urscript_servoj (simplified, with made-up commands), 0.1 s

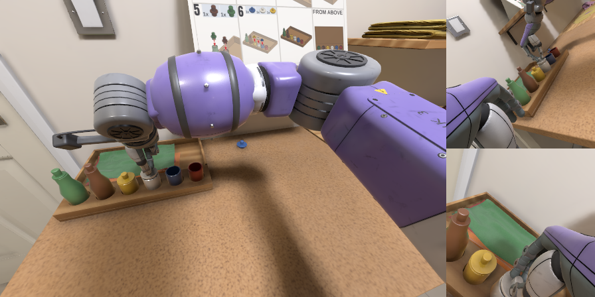R joints 139 14 -95 101 -117 79 -95, 556 73 95, 1 3 -100, 99 10 1, 6, tips 15 34 125, 24 55 125, 6 56 126, -11 43 56. L joints 126 110 -89 111 137 -53 -60, 414 389 98, 24 -24 -94, -66 67 -34, 51, tips 15 -14 124, 21 -80 125, 4 -80 125, -13 -81 122. Torso joints 253. Base. Head -17 36. Camera 214 -26 370, 77 -24 -59, -29 -96 0
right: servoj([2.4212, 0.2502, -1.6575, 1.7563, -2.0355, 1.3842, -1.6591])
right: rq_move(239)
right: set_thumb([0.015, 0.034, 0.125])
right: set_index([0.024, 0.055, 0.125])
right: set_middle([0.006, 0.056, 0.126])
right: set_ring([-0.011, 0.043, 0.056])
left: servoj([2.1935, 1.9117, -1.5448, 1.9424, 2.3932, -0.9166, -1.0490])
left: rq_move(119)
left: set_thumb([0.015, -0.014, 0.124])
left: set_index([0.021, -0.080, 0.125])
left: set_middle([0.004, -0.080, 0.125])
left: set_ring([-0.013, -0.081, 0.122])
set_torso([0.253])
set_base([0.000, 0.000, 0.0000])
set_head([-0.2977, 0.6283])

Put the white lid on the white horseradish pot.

right: servoj([2.4156, 0.2469, -1.6614, 1.7542, -2.0416, 1.3810, -1.6565])
right: rq_move(255)
right: set_thumb([0.015, 0.043, 0.122])
right: set_index([0.023, 0.051, 0.124])
right: set_middle([0.006, 0.051, 0.123])
left: set_index([0.021, -0.079, 0.125])
left: set_ring([-0.013, -0.080, 0.122])
